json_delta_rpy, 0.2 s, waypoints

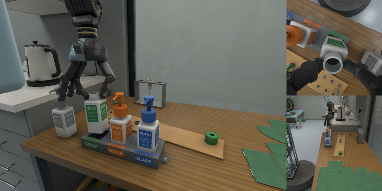R 508 127 190, -10 -7 -99, -34 94 -4, 34, tips 0 -30 175, 30 95 176, 0 27 178, -30 99 175. Base. Camera 130 -193 339, 89 33 -32, 35 -94 0

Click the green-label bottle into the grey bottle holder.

{"arm": {"position": {"x": 1.7, "y": 1.6, "z": -1.1}, "rotation": {"roll": -0.5, "pitch": -0.1, "yaw": -7.0}, "grip": 0.12, "thumb": {"thumb_x": 0.0, "thumb_y": 17.8, "thumb_z": -6.3}, "index": {"index_x": 0.0, "index_y": -0.4, "index_z": 0.2}, "middle": {"middle_x": 0.0, "middle_y": -28.2, "middle_z": -11.5}, "ring": {"ring_x": 0.0, "ring_y": -0.1, "ring_z": 0.1}}, "base": {"forward": 0.2, "left": 0.0, "turn_left": 0.0}}
